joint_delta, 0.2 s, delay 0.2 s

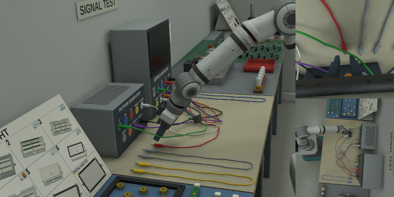R joints -10 18 110 -26 25 43, 637 63 45, 50 -10 -86, 19 98 0, 23. Torso joints 259. Camera 380 1316 631, 21 -92 -33, -98 -20 -7

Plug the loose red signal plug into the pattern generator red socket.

R502508508493483501500
